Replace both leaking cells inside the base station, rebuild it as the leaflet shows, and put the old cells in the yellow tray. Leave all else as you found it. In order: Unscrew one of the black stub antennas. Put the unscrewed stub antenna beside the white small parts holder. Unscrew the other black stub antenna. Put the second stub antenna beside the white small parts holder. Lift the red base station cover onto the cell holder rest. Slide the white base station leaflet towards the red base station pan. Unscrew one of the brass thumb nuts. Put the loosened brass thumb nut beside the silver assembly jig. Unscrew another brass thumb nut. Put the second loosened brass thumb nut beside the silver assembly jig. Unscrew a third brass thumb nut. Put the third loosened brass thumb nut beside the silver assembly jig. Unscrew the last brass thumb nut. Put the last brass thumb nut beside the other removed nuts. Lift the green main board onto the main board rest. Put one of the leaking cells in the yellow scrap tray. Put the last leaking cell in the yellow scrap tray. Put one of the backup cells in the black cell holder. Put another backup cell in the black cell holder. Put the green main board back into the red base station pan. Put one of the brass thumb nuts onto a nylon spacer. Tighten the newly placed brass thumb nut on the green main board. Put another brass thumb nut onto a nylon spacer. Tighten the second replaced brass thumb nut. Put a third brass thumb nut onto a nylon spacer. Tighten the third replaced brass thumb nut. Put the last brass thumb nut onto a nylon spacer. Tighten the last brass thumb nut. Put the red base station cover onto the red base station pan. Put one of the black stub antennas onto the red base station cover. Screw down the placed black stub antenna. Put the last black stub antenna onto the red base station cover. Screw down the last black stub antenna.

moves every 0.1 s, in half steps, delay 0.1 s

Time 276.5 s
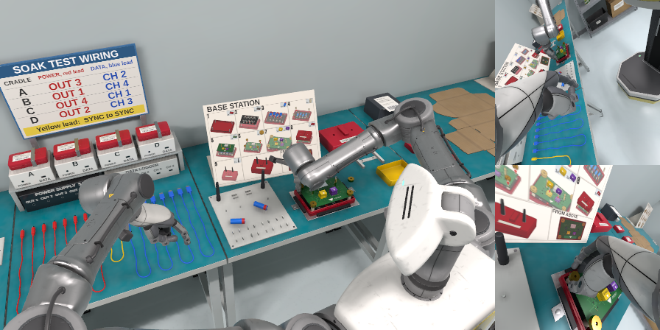C540 R543731503498600500558501582026t515529634i526572635m507572635r489543571e614652483 L443686401488599492420486441000t527415602i531381631m506456570r489459563e432621307

R500498497499558496500e443482491
R502496499498530497500
R503496498499512498500
hold
hold
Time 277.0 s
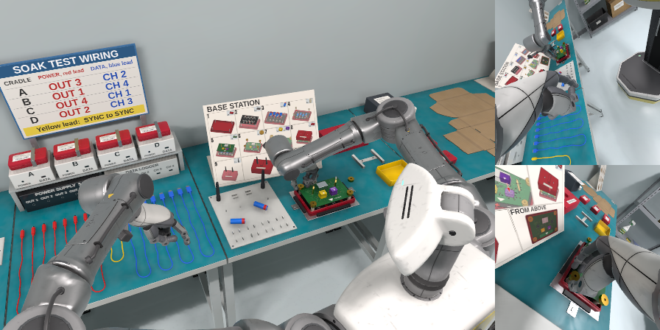C540 R543731503500600500589500546026t515530634i526572635m507572635r489543571e603650481 L443686401488599492420486441000t527415602i531381631m506456570r489459563e432621306

hold
hold
hold
R500500500
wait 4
Re504518502
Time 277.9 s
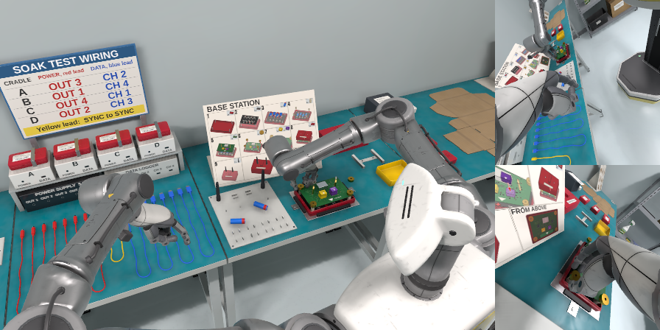C540 R543731503500600500589500546026t515530634i526572635m507572635r489543571e602650481 L443686401488599492420486441000t527415602i531381631m506456570r489459563e432621307

Re511538504
Rt500503500i500498500m500497500e511540504
R503498498t501505500i500496500m500495500
Rt501505500i500496500m500495500e494496499
Rt500500499i500495500m500495500
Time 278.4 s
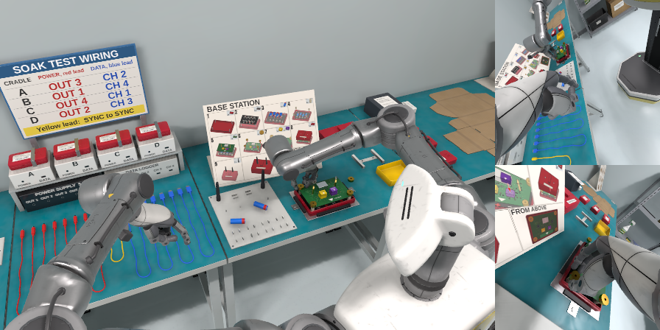C540 R543731503500600500589500546021t515532635i526570635m507569635r489543571e604656482 L443686401488599492420486441000t527415602i531381631m506456570r489459563e432621306

R502496499500498500500t500499500i500495500m500495500
Ri500495500m500499500
Rt500502500i500499500m500498499
Rt501508498i499498499m500496498r500500499
R502498499500496500500t501511497i499496498m500494497r500500497
